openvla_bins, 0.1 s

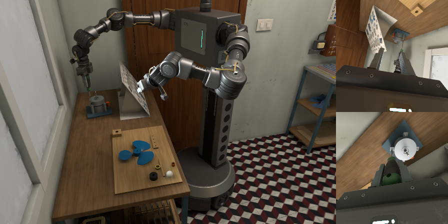R -491 -173 1486, 2 86 52, 20 -51 84, 33. L -118 -110 1183, -44 20 88, -82 31 -48, 40. Base. Camera 842, -2 -86 -52

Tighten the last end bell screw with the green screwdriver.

128 128 128 127 89 105 46 128 128 128 128 128 128 94 128 128 128
